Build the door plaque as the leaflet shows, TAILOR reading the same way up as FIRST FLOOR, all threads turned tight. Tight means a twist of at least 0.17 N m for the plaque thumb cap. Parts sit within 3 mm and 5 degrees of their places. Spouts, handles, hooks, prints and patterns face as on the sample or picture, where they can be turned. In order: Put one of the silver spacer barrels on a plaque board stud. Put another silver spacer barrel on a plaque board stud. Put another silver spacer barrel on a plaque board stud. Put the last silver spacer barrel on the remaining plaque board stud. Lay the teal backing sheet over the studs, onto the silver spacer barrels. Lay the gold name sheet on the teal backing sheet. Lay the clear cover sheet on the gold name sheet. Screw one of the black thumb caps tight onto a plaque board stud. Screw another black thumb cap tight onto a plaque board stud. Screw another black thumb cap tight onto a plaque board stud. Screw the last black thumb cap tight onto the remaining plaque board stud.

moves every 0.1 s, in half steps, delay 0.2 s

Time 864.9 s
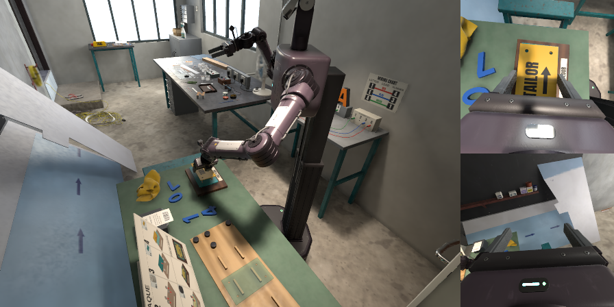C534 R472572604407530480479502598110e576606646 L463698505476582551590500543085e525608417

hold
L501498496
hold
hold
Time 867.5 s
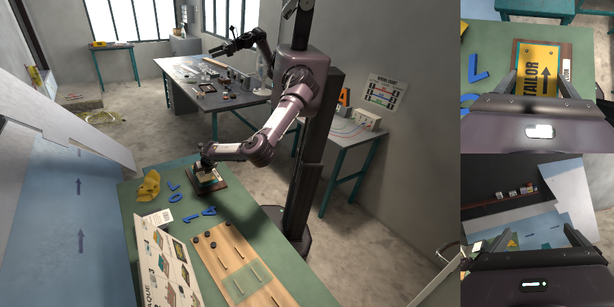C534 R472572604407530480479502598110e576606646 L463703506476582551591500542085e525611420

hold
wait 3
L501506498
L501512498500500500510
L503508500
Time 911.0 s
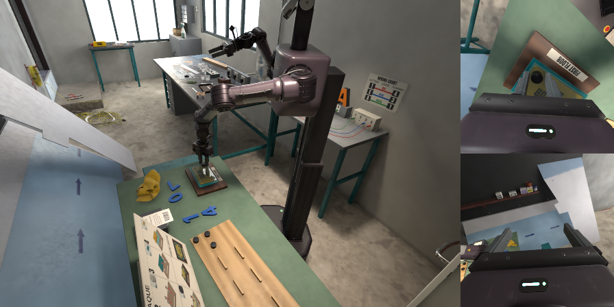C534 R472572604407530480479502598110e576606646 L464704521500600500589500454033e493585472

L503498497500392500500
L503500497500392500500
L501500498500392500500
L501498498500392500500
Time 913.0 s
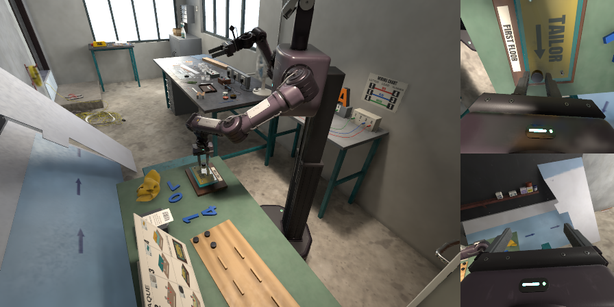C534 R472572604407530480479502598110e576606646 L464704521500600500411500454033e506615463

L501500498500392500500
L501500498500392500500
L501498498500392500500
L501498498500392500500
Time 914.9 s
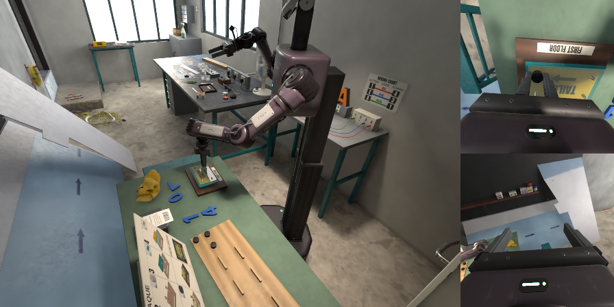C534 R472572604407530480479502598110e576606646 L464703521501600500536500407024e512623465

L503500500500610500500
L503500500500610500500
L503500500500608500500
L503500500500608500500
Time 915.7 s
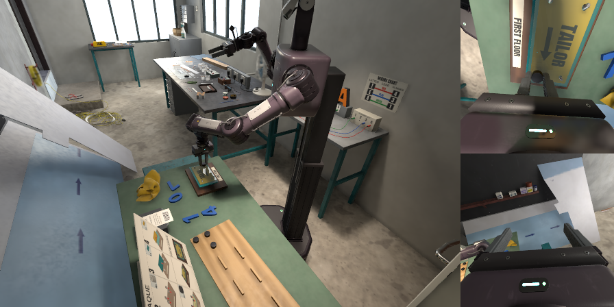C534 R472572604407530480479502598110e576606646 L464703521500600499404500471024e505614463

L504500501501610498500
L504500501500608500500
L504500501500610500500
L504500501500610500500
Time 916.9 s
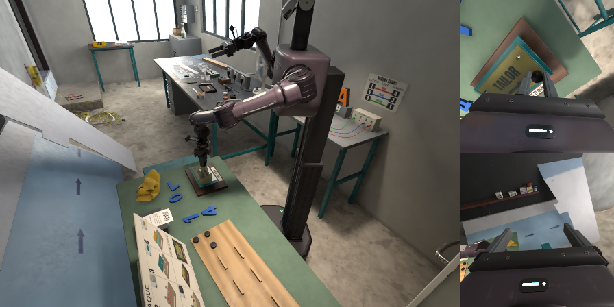C534 R472572604407530480479502598110e576606646 L464704521500600500558500582024e496596465

L504500498500610500500
L504500498500610500500
L504500498500608500500
L504500498500610500500
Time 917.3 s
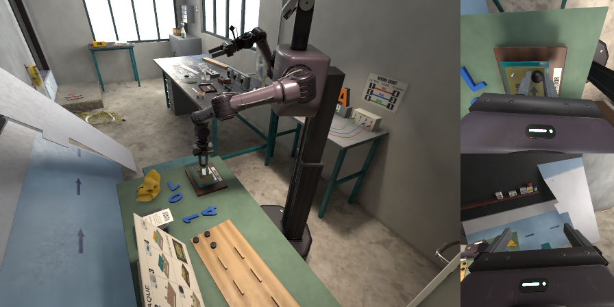C534 R472572604407530480479502598110e576606646 L464704521500600500599500512024e494589469

L504500498500602500510
L504500498500564500509
hold
hold
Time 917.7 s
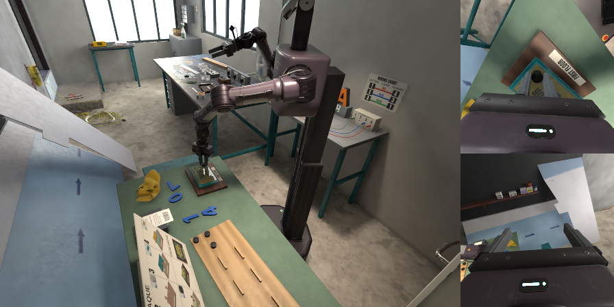C534 R472572604407530480479502598110e576606646 L464704521500600500580500441024e493584472

hold
hold
hold
hold
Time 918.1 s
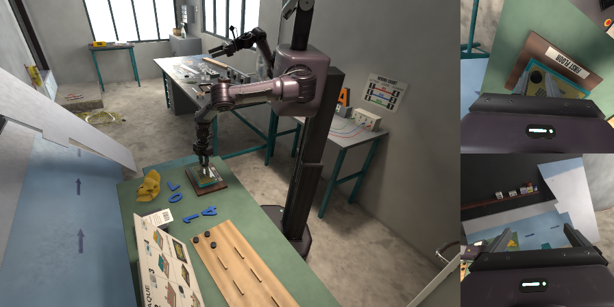C534 R472572604407530480479502598110e576606646 L464704521500600500578500437033e493584473

L501498498499492502500
L501498498499454502500
L501498498500414500500
L503500497500396500500
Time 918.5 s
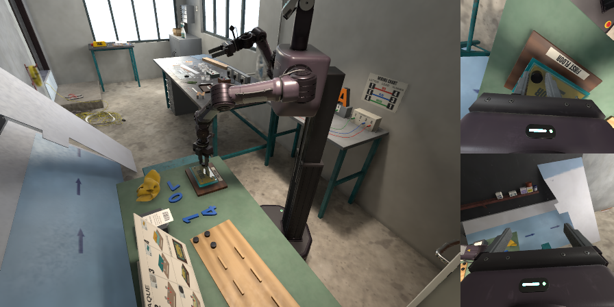C534 R472572604407530480479502598110e576606646 L464704521500600500586500450033e493585472

L503500497500392500500
L501498498500392500500
L501498498500392500500
L503500497500392500500
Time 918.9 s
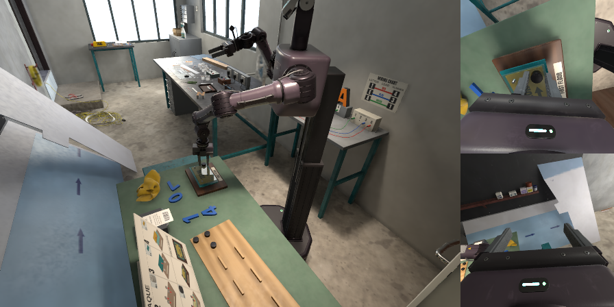C534 R472572604407530480479502598110e576606646 L464704521500600500596500527033e495592468

L503500497499392502500
L501498498500392503500
L501498498502392501500
L503498497500392500500
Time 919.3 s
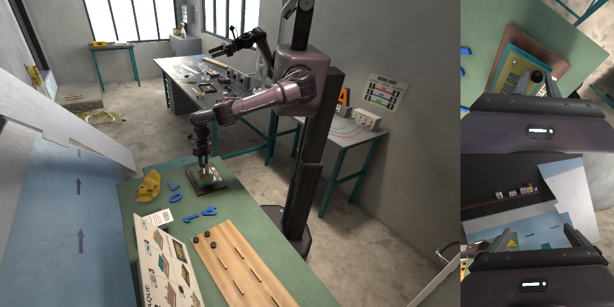C534 R472572604407530480479502598110e576606646 L464704521500600500545500589033e497599465

L504498498500394500500
L503500500500394500500
L501500498500392500500
L501498498500392500500
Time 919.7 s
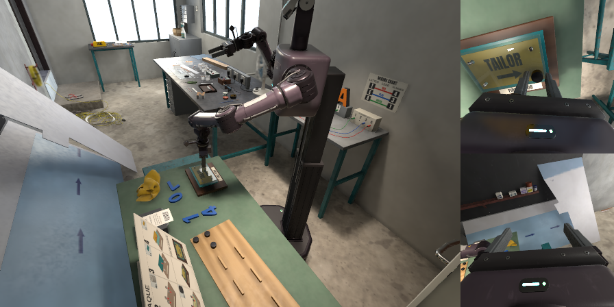C534 R472572604407530480479502598110e576606646 L464704521500600500466500594033e500605463

L501498498500392500500
L503500497500392500500e511518506
L503500497500392500500
L501498498499392502500
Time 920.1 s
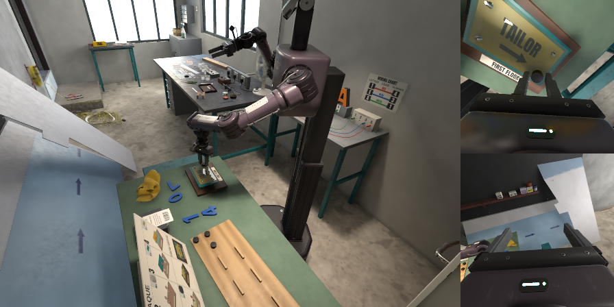C534 R472572604407530480479502598110e576606646 L464704521500600500408500539033e503610463

L504498498500392500500
L503498500500392500500
L503498497500392500500
L503498500500392500500
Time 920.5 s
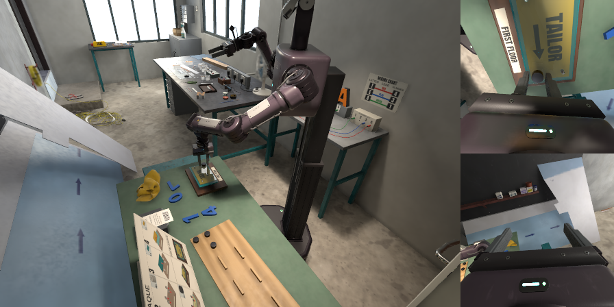C534 R472572604407530480479502598110e576606646 L464704521500600500409500459033e506615463

L501500498500392500500
L501500498500392500500
L504498498500392500500
L504498498500392500500
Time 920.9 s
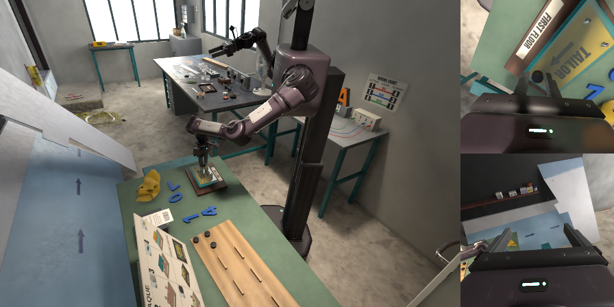C534 R472572604407530480479502598110e576606646 L464704521500600500468500405033e510620464

L501498498499400502500e511514509
L501498498499438502500
L501498498500478500500
hold
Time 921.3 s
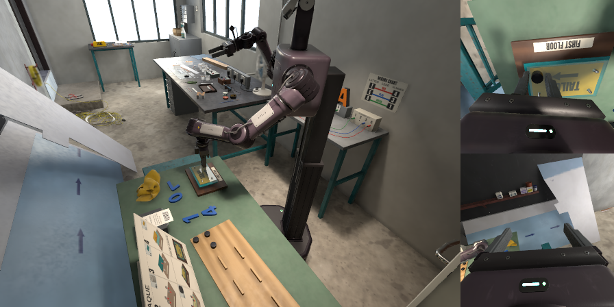C534 R472572604407530480479502598110e576606646 L464704521500600499534499406033e513624465

L503498497502500501467
hold
hold
hold
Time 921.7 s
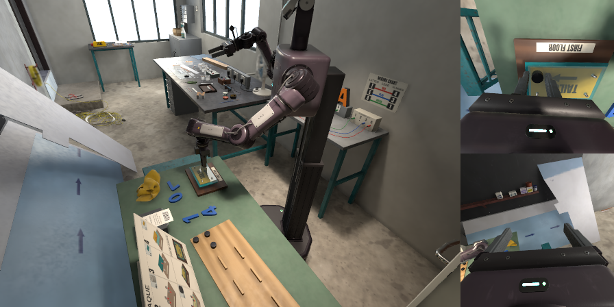C534 R472572604407530480479502598110e576606646 L464704521500600500536500407033e513624465

hold
hold
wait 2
L501500498500546500500
L501500498500592500500
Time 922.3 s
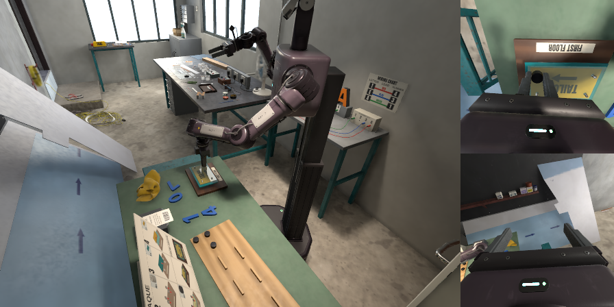C534 R472572604407530480479502598110e576606646 L464704521500600500536500407024e513624465

L501502498500608500500
L501502498500608500500
L501502498500610500500
L503504500500610500500
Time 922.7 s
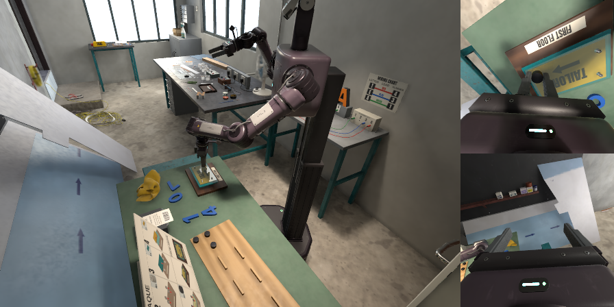C534 R472572604407530480479502598110e576606646 L464704521500600500472500404024e510620464

L503504500500608500500
L503506500500608500500
L503506500500610500500e482472503
L503506500500610500500
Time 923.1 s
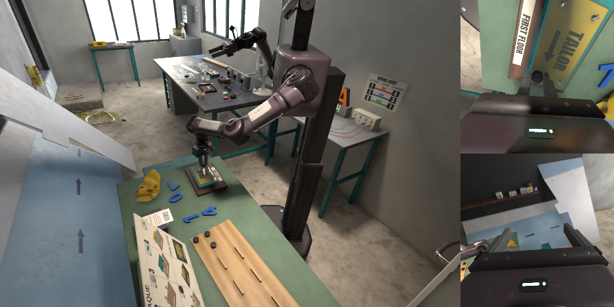C534 R472572603407530480479502598110e576606646 L464704521500600500410500456024e506615463

L503506500500608500500
L503506500500608500500
L503504500500610500500
L504504501500610500500
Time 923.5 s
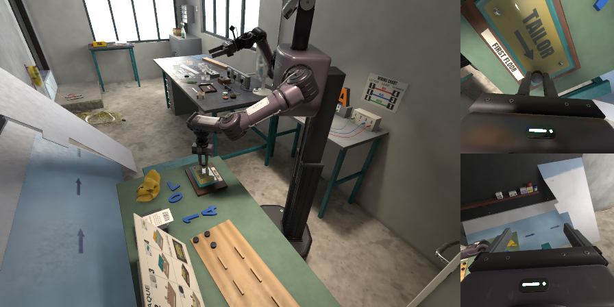C534 R472572604407530480479502598110e576606646 L464704521500600500407500536024e502609463

L504504501500608500500
L504504501501608498500
L504504501501610498500
L504504498502612501500
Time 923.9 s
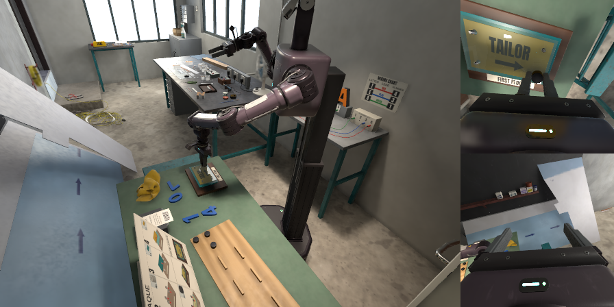C534 R472572604407530480479502598110e576606646 L464704521500600499462501593024e499604464

L504504498502612501500
L504502498500604500500
L504502498500564500500
L503500500500524500500
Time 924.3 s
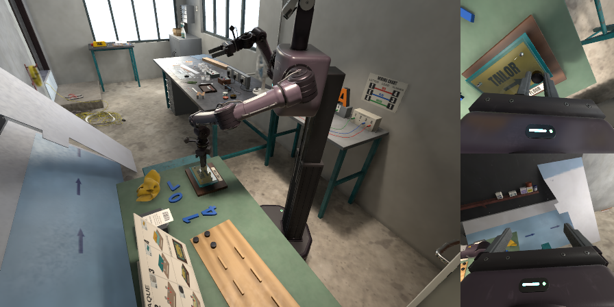C534 R472572604407530480479502598110e576606646 L464704521500600500542500591025e497599465

hold
hold
hold
L503498500500500500513
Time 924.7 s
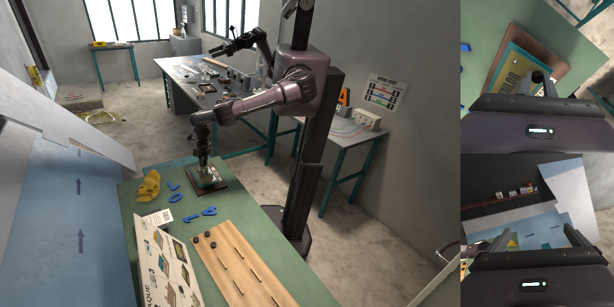C534 R472572604407530480479502598110e576606646 L464704521500600500558500581024e497598466

L503494500
hold
hold
hold
hold
